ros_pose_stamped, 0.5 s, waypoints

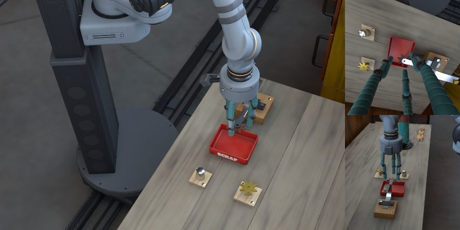R 398 -346 105, -1 1 -100, -51 86 1, 57. Base. Camera 280 -1242 1212, -4 64 -76, 100 -1 -6
pose: {position: {x: 0.3977, y: -0.3461, z: 0.1052}, orientation: {x: 0.265, y: -0.964, z: -0.003, w: 0.002}}
gripper: {position: 0.0569}
base: {forward: 0.0000, left: 0.0000, turn_left: 0.000}

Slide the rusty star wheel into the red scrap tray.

pose: {position: {x: 0.3972, y: -0.3465, z: 0.0886}, orientation: {x: 0.266, y: -0.964, z: -0.004, w: 0.001}}
base: {forward: 0.0000, left: -0.0001, turn_left: 0.000}
